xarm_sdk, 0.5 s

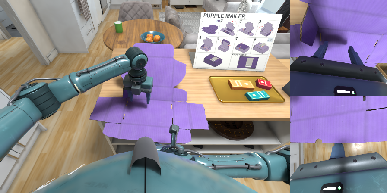R 312 -48 833, 56 19 -81, 13 -98 -15, 0. L 491 24 910, -1 -3 -100, -20 -98 3, 65. Base. Head 0 49. Camera 108 0 1366, 66 0 -75, 0 -100 0
right.set_servo_cartesian([311.5, -48.3, 832.9, -169.6, -34.8, 1.4])
right.set_gripper_position(0)
left.set_servo_cartesian([491.0, 23.8, 910.3, 178.3, 0.1, -11.6])
left.set_gripper_position(504)
base.move(0.0, 0.0, 0.0)
head.move(0.1, 48.6)

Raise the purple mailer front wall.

right.set_servo_cartesian([311.6, -47.9, 832.0, -169.5, -34.7, 1.4])
right.set_gripper_position(4)
left.set_servo_cartesian([490.3, 25.6, 866.5, 181.0, 0.3, -12.9])
base.move(0.1, 0.0, 0.0)
head.move(0.2, 48.6)
